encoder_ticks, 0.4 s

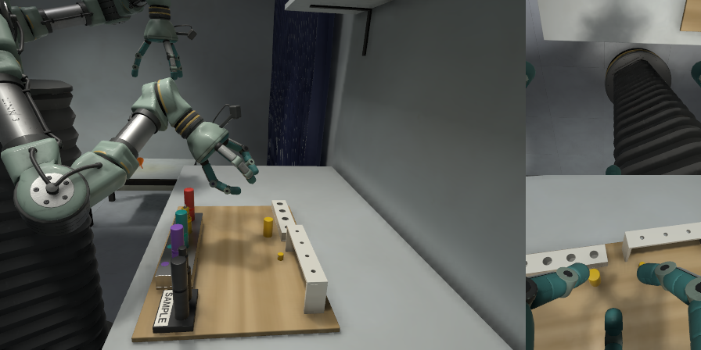R joints 6 42 -1 129 50 -127 -142, 449 -479 163, 53 -52 -67, -84 -43 -34, 49, tips 0 -33 147, 28 17 147, -28 17 146. L joints 106 10 -85 92 -114 119 -46, 452 -25 360, 0 0 -100, 0 -100 0, 142, tips 0 82 147, 71 -41 147, -71 -41 147. Torso joints 480. Base. Camera 76 -1011 400, 58 74 -33, 79 -61 4
2115,2526,2040,3521,2621,605,431,49,0,-33,147,28,17,147,-28,17,146,3254,2156,1078,3096,748,3402,1523,142,0,82,147,71,-41,147,-71,-41,147,480,0,0,2048

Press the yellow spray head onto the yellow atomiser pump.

2152,2591,2234,3247,2976,682,397,50,0,-33,146,28,16,146,-28,16,146,3254,2157,1077,3096,748,3402,1523,142,0,82,147,71,-41,147,-71,-41,147,481,0,0,2048
